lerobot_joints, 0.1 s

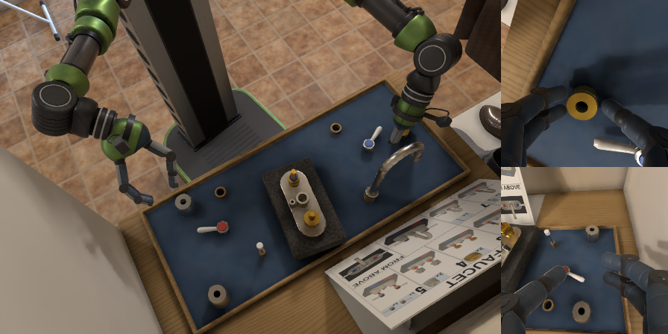R joints 43 -21 122 60 -91 41, 440 -336 210, 76 -8 -65, -10 -100 0, 38, tips 0 -28 145, 12 27 146, -12 27 147. L joints 2 26 53 33 -73 95, 620 198 30, -3 13 -99, 26 -96 -14, 37, tips 0 27 145, 12 -27 147, -12 -27 147. Torso joints 804. Base. Camera 833 -324 914, -40 19 -90, 63 76 -12
{"right_j1.pos": 43.0, "right_j2.pos": -20.5, "right_j3.pos": 122.3, "right_j4.pos": 60.1, "right_j5.pos": -91.5, "right_j6.pos": 41.2, "right_grip.pos": 30, "right_thumb_x.pos": 0.0, "right_thumb_y.pos": -28.3, "right_thumb_z.pos": 145.1, "right_index_x.pos": 11.5, "right_index_y.pos": 27.1, "right_index_z.pos": 146.4, "right_middle_x.pos": -11.5, "right_middle_y.pos": 27.4, "right_middle_z.pos": 146.7, "left_j1.pos": 1.7, "left_j2.pos": 26.2, "left_j3.pos": 52.5, "left_j4.pos": 32.6, "left_j5.pos": -73.2, "left_j6.pos": 95.2, "left_grip.pos": 29, "left_thumb_x.pos": 0.0, "left_thumb_y.pos": 27.4, "left_thumb_z.pos": 145.3, "left_index_x.pos": 11.5, "left_index_y.pos": -26.6, "left_index_z.pos": 146.7, "left_middle_x.pos": -11.5, "left_middle_y.pos": -26.6, "left_middle_z.pos": 146.7, "t1.pos": 803.7, "forward.pos": 0.0, "left.pos": 0.0, "turn_left.pos": 0.0}

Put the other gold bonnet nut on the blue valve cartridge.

{"right_j1.pos": 43.0, "right_j2.pos": -20.5, "right_j3.pos": 122.3, "right_j4.pos": 60.1, "right_j5.pos": -91.5, "right_j6.pos": 41.2, "right_grip.pos": 30, "right_thumb_x.pos": 0.0, "right_thumb_y.pos": -28.1, "right_thumb_z.pos": 145.0, "right_index_x.pos": 11.5, "right_index_y.pos": 26.8, "right_index_z.pos": 146.3, "right_middle_x.pos": -11.5, "right_middle_y.pos": 27.3, "right_middle_z.pos": 146.8, "left_j1.pos": 1.7, "left_j2.pos": 26.2, "left_j3.pos": 52.5, "left_j4.pos": 32.6, "left_j5.pos": -73.2, "left_j6.pos": 95.2, "left_grip.pos": 22, "left_thumb_x.pos": 0.0, "left_thumb_y.pos": 23.5, "left_thumb_z.pos": 145.2, "left_index_x.pos": 11.5, "left_index_y.pos": -22.2, "left_index_z.pos": 146.7, "left_middle_x.pos": -11.5, "left_middle_y.pos": -22.1, "left_middle_z.pos": 146.7, "t1.pos": 803.7, "forward.pos": -0.1, "left.pos": 0.0, "turn_left.pos": 0.0}
